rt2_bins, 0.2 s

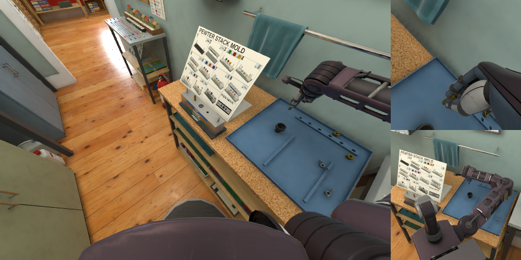R 496 -413 132, 2 -1 -100, 69 -73 2, 1, tips 12 31 105, 21 45 106, 5 45 105, -8 35 48, -18 34 44. Base. Camera 122 -6 507, 57 -2 -82, -3 -100 0

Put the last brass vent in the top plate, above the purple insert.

0 130 166 138 129 127 138 255 128 128 128 128 128 128 128 128 128 128 128 128 128 128 128 128 128 128
